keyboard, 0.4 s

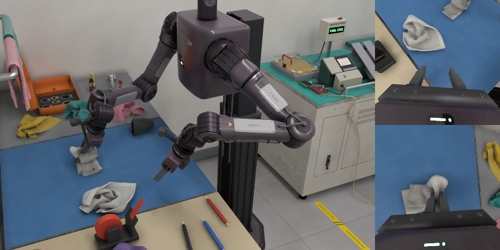R -413 896 1358, -49 86 17, -37 -37 85, 9. L -93 853 1148, -53 82 20, 35 0 94, 59. Base. Camera 1744, 0 50 86, 100 1 0

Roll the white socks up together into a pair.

R> d8 f7 s14 i12 q2 j6 x3
